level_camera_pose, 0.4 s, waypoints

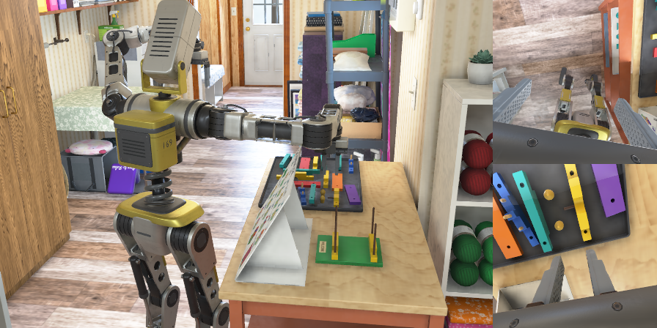R 277 658 1751, 0 100 0, 98 0 -19, 31. L -212 393 2070, 0 100 0, 86 0 -52, 110. Base. Camera 797, -1 34 94, 100 3 0
R569664688500600500598500481031 L447598768500600500586500448110 B500500500

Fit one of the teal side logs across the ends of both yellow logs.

R558677709500600500599500483031
